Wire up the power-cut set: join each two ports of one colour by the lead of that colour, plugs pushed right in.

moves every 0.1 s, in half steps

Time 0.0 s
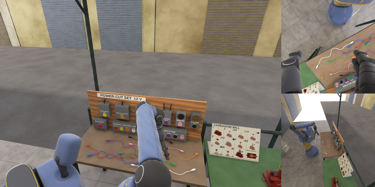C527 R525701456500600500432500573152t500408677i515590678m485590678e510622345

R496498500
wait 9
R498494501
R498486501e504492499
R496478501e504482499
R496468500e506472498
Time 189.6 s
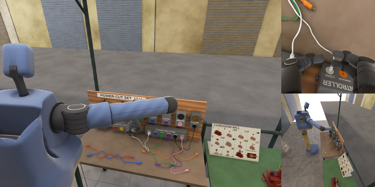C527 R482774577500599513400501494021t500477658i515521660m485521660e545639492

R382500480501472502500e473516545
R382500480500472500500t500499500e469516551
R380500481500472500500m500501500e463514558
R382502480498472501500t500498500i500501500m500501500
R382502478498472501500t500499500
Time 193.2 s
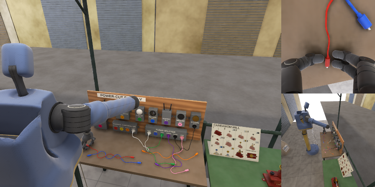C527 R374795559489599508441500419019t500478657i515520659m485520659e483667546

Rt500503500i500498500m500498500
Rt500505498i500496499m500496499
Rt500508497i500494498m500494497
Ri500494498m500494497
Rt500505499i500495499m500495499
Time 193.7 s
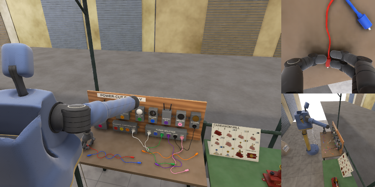C527 R374795559489599508441500419007t500485656i515514657m485516658e483667546

Rt500495503i500498502m500503502
Rt500495503i500498503m500503502
Ri500498502
Ri500496501
Ri500496500
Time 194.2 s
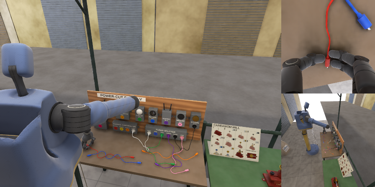C527 R374795559489599508441500419011t500480659i515510660m485518660e483667546

Ri500495500
Ri500495500
Ri500496500
Rt500502499i500501500
Rt500506498i500499499m500497499
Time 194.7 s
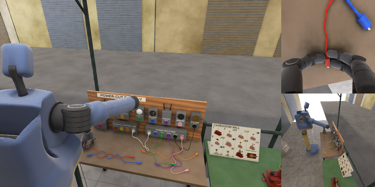C527 R374795559489599508441500419009t500481658i515506660m485518660e483667546

Rt500509496i500496497m500494498
Rt500509496i500494497m500493497
Rt500506498m500495498
Rm500495498
Rt500506497i500494497
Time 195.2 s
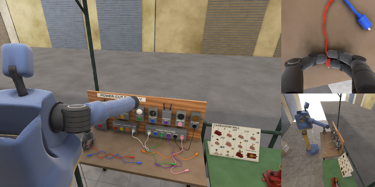C527 R374795559489599508441500419003t500485658i515505659m485516659e483667546

Rm500494498
Rt500507497
Ri500493497
hold
Rt500508496m500493497
Ri500493496
hold
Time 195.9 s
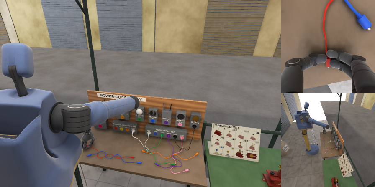C527 R374795559489599508441500419003t500485658i515505660m485516660e483667546

hold
hold
R498472501
R499444503500504500500e510462509
R503422518500520500500
R508420531500536500500
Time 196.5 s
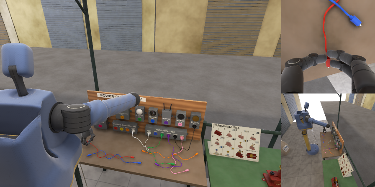C527 R375783562489599509433500425003t500485658i515505660m485516660e485661547

R511438545499546498500
R513460553499552498500
R513476555500556500500
R515486554500556500500e495494504
R513494553502554499500
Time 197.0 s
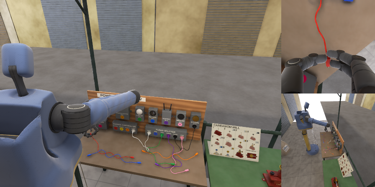C527 R380775577494599512406499467002t500485658i515505660m485515660e485656549

R513500553502554499500
R515510554502554499500
R514516557502554499500
R514520557502548499500
R514518557502540499500e481512506
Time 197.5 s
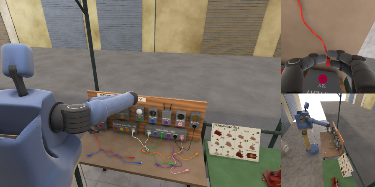C527 R384779593501599514401499514002t500485658i515505660m485515660e481660550

R511516554502530499500e483506507
R509514550502522499500
R509512544502516499500
R509508538500512500500
R504504522
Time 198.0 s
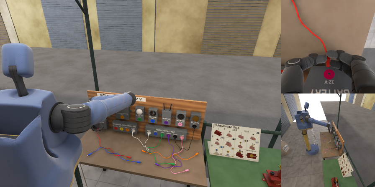C527 R388783605504599513405500531002t500485658i515505660m485515660e476662551

R500500506502502499500
hold
hold
hold
hold
R498498501
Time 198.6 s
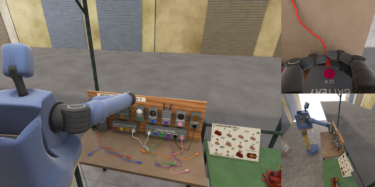C527 R388783605504599514405499531002t500485658i515505660m485515660e476662551

R498498505
R497498510
R499496509
R499496509501500502500
R500498511
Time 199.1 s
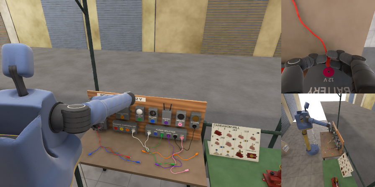C527 R388783608503599514405499531002t500485658i515505660m485515660e476662552

R500498511
R499498509
R499496509
R499496509
R500496511
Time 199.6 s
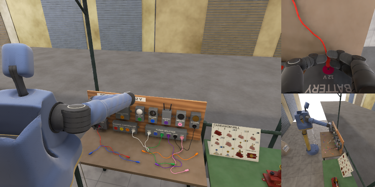C527 R388783611503599514405499531002t500485658i515505660m485515660e475662552

R501498508
R501498508
R499498509
R499496509
R500496511
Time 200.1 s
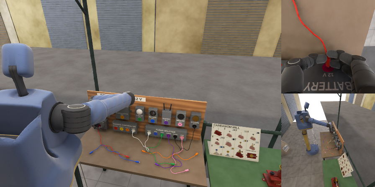C527 R389784613503599514405499531002t500485658i515505660m485515660e474662552

R499496496
hold
hold
hold
hold
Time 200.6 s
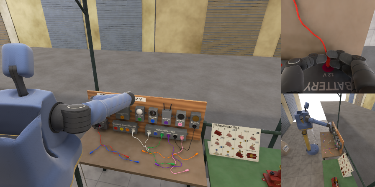C527 R389783613503599514405499531002t500485658i515505660m485515660e475662552

hold
Rt500512493i500490494m500490495
Rt500514491i500488493m500488494
R498496494498502501500t500515491
Ri500488493m500487494
R498498494
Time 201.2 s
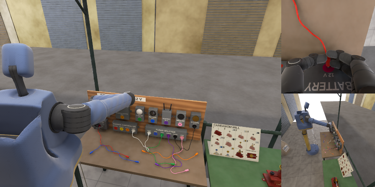C527 R389783613503599513405498532001t500486659i515504660m485515660e475662552

R497498493i500488493
Ri500487493m500487493
R498496501
R499496507
R499496509
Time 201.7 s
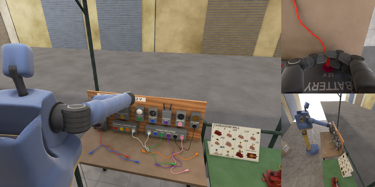C527 R389783613503599513405498532001t500485659i515503660m485515660e475662552

R501498508
R502498510
R503498512
R503498514500500500500
R504496516
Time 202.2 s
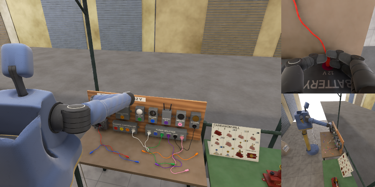C527 R389783615502599513405498531001t500485659i515503660m485515660e474662552

R504496516
R504496516
R504496520
R499496498
hold
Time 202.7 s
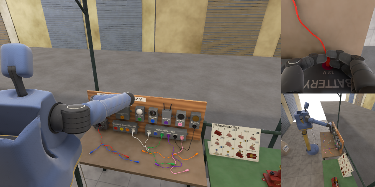C527 R389783615502599513405498531001t500485659i515503660m485515661e474662552

hold
hold
hold
hold
R502496499
R504494500t500516490i500488492m500487493
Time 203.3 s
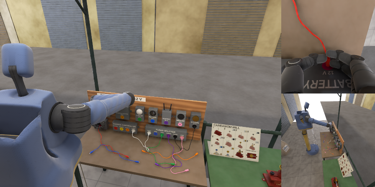C527 R389784615502599513405498531001t500486659i515503661m485515660e474662552

Rt500510493i500495495m500491495
Rt500500498i500508499m500499498
R503496501t500493501i500511499m500504499
Rt500491501i500515499m500505499
Rt500492500i500513500m500505500
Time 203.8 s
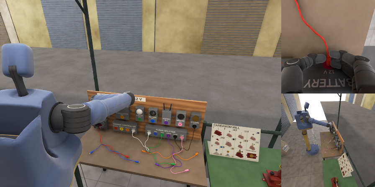C527 R390783615502599513405498531009t500482659i515511660m485517660e475662552

Rt500497499i500508500m500504500
Ri500503500
Ri500500501
Rm500502501
hold
Rm500501501
R497494497
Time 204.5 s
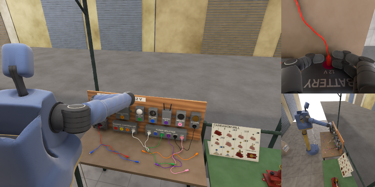C527 R390783615502599513405498531021t500477658i515521660m485522660e475662552

R494478491
R494460479m500499500
R504458455500502500500e525472497
R515468429500504500500e537454496
R525480406500508500500m500499500e550468484
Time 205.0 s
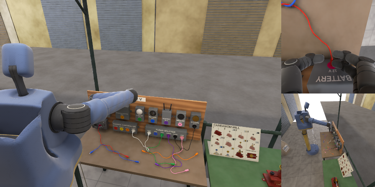C527 R391775604503599514406498533021t500478658i515521660m485521660e480655551

R533488388499510498500e556488473
R535494383497508499500e553474477
R535494383498508501500e551468477
R538496384498512501500
R544496383497514499500
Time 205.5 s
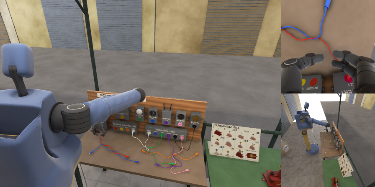C527 R402774573504599514410498543021t500478658i515521660m485521660e495650544

R555496390497520499500e552480468
R565496399497526499500i500501500m500501500e553462470
R578498409497534499500e564478455
R588500418497540499500t500499501e574496438
R598502427497546499500e584498425
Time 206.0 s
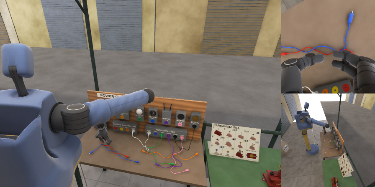C527 R422774548508599511426498567022t500477659i515522661m485522660e512646533

R602502438499550498500t500498500i500501500m500501500e584498419
R604504441499552498500e582496414
R604502441499552498500i500502500m500502500e581492407
R604502443499552498500t500499500e577492401
R604502441499550498500t500499500m500502500e576488394
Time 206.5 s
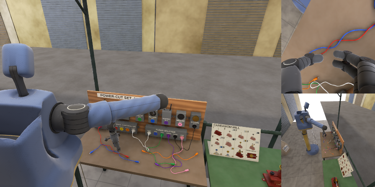C527 R452775533512599506466499594026t500475659i515523661m485523660e533644509

R604502443499550498500e572484389
R604502443499552498500t500498500i500501500e568482385
R604502443499552498500
R603506444499550498500i500502499m500501499
R595524447498546501500
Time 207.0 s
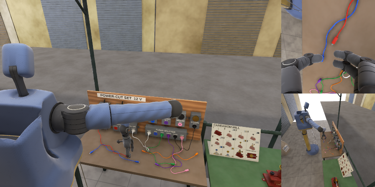C527 R480777517514599499513500599029t500473658i515525660m485525660e550640478

R579542456500538500500m500501500
R547552473499524498500e512508461
R516546491e500514496
R498526501e498510505
R497506497502500499500
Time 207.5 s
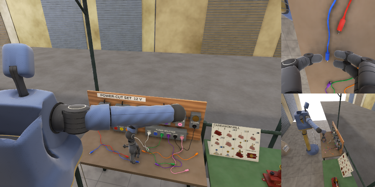C527 R489788513514599496527500596030t500473659i515526660m485525660e553642469

hold
R499496496
hold
hold
hold
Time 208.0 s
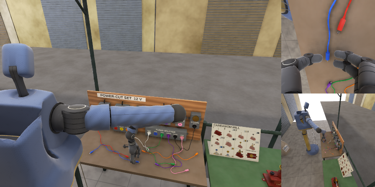C527 R489788513514599496528500596030t500473659i515526660m485525660e553642468

hold
hold
R496496500
hold
hold
hold
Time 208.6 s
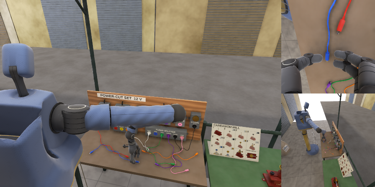C527 R489788513514599496528500596030t500473659i515526660m485525660e553642469

R507504495500498500500t500502500m500499500
R514512492498496501500t500503499i500498499m500497499
R515516490t500501500i500499500m500499500
R508516493t500503499i500497500m500497499
R501508497t500506497i500495498m500495498
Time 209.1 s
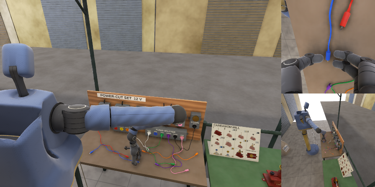C527 R492792511513599496526501597025t500476658i515524659m485523660e554643467

R499500498t500500501i500499500m500499500
Ri500500501m500501501
Rt500497502
R497498499
R497500499
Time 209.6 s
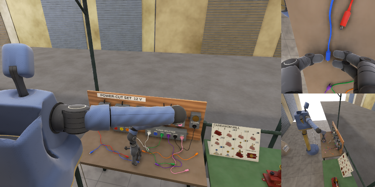C527 R492792511513599496526501597024t500476659i515523660m485523660e554643467

R497502499
R497504499
R497506499
R497508499
R497508499
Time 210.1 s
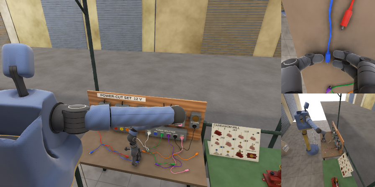C527 R492795512514599496526501597024t500476659i515523660m485523660e553644467

R497508499
R497496499
R497494497
Ri500501501
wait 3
R495498498
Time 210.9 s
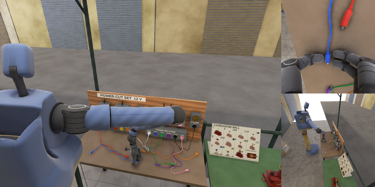C527 R492795512513599496526501597025t500476659i515523660m485523660e553644467

R490498497
R487498499
R483498500502498499500
R486498501
R489498500500500500500
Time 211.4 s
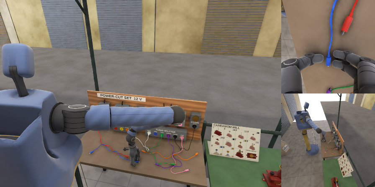C527 R489795512514599497525500597025t500476659i515523660m485523660e553645469

R494498500
hold
hold
Rt500504500i500496500m500496500
Rt500505500i500495500m500495500
Rt500505500m500495500
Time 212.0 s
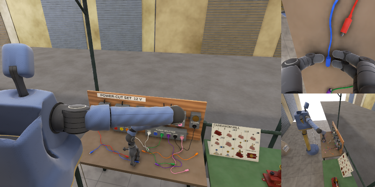C527 R489795512513599496525500597019t500479659i515520660m485520660e552645470

Rt500504500i500495500m500495500
Rt500503500i500495500m500495500
Rt500503500m500495500
Rt500503500i500495500m500495500
Rt500504500i500495500m500499500
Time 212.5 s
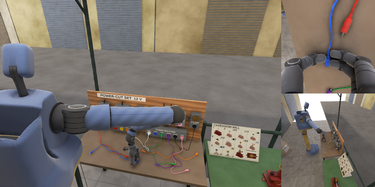C527 R489795512513599496525500597008t500483659i515514660m485514660e552645470

Rt500499500m500501500
Ri500495500
Ri500495500
Ri500495500
Ri500495500
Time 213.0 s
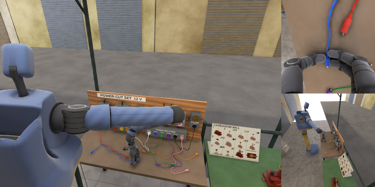C527 R489795512513599496525500597006t500482659i515508660m485514660e552645470

Rt500502499i500499499m500499499
Rt500505498i500498499m500497499
Ri500498498
Rt500505497m500496498
Rt500505498i500497498
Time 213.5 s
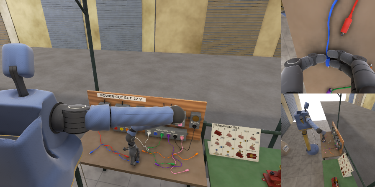C527 R489795512513599496525500597004t500484659i515507660m485514661e552645470

hold
Rt500503499
Rt500504498
Rm500496498
Rt500505498i500496498m500495498
hold
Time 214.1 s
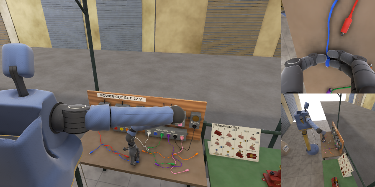C527 R489795512513599496525500597004t500484658i515507660m485514660e552645470

Rt500506497i500495497
Rm500494497
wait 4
R499498498
hold
hold
hold
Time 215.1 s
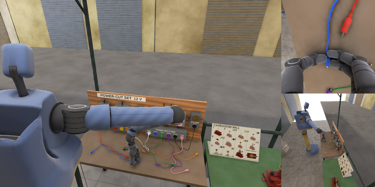C527 R489795512513599496525500597003t500485658i515507660m485514660e552645470

R501474497
R509452494
R526450485
R544462476t500507497i500494497m500493497
R556472473t500506497i500495497m500494497
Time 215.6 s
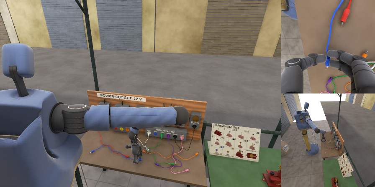C527 R496785509513599497525500597003t500485658i515507660m485514660e556640459

R559478474
R561480476
R561480474
R559480474500498500500
R559478474
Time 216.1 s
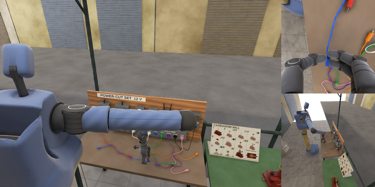C527 R513781502513599497524500597003t500485658i515507660m485514660e560634439

R561478476500498500500
R561478476499496498500
R563476475499496498500
R565472474502496499500
R567470473502494499500
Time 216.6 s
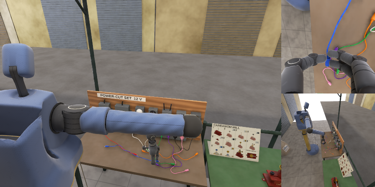C527 R531775496513599497521500598003t500485658i515507660m485514660e560628420

R567470473500492500500
R566470476500492500500t500507497i500494497
R568470477499492498500t500508496m500493497e490492437
R567468478499490498500i500493496m500492496
R565464480500488500500t500509495i500492496
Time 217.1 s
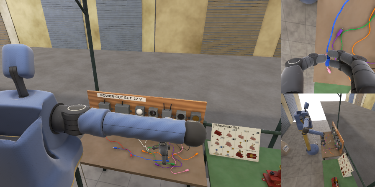C527 R550767490513599498512500599003t500485659i515507660m485514660e558624403

R567462478500488500500
R563462479499488498500t500506497i500494497m500494497
R564462481499486498500e489496455
R564460483499486498500e490502459
R564460481500486500500
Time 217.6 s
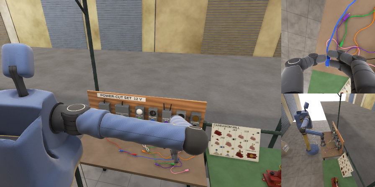C527 R568757485514599500500500600003t500485659i515506661m485514660e555622390

R562460482500484500500
R564458481499484498500
R562456484501484497500
R562456482502484499500
R560456483500484500500e495502483
